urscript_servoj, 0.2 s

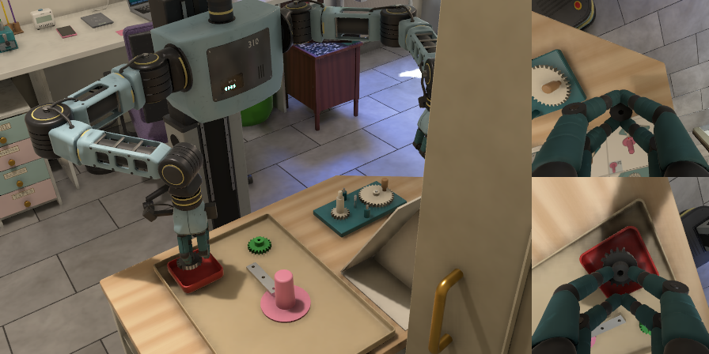R joints 89 82 -93 114 -92 86 68, 411 -371 63, 0 0 -100, -80 59 0, 14, tips 19 -15 131, 19 16 132, -19 6 128, -19 -5 128. L joints 93 34 -92 72 -88 90 100, 572 203 102, 0 0 -100, 48 88 0, 0, tips 19 3 130, 19 -4 129, -19 -7 131, -19 6 131. Torso joints 661. Base. Camera 1233 -799 862, -66 50 -56, 64 77 -7
servoj([1.5554, 1.4369, -1.6318, 1.9833, -1.6028, 1.5008, 1.1834]) # right
rq_move(223) # right
set_thumb([0.019, -0.015, 0.131]) # right
set_index([0.019, 0.016, 0.132]) # right
set_middle([-0.019, 0.006, 0.128]) # right
set_ring([-0.019, -0.005, 0.128]) # right
servoj([1.6219, 0.6005, -1.6055, 1.2648, -1.5335, 1.5771, 1.7395]) # left
rq_move(255) # left
set_thumb([0.019, 0.003, 0.130]) # left
set_index([0.019, -0.004, 0.129]) # left
set_middle([-0.019, -0.007, 0.131]) # left
set_ring([-0.019, 0.006, 0.131]) # left
set_torso([0.661])
set_base([0.000, 0.000, 0.0000])

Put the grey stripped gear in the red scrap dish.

servoj([1.5347, 1.4325, -1.6439, 1.9851, -1.6186, 1.4724, 1.1912]) # right
rq_move(255) # right
set_thumb([0.019, 0.002, 0.124]) # right
set_index([0.019, -0.011, 0.119]) # right
set_middle([-0.019, -0.009, 0.120]) # right
set_ring([-0.019, 0.009, 0.120]) # right
set_thumb([0.018, 0.001, 0.128]) # left
set_index([0.019, 0.001, 0.127]) # left
set_middle([-0.019, 0.001, 0.127]) # left
set_ring([-0.019, -0.002, 0.127]) # left
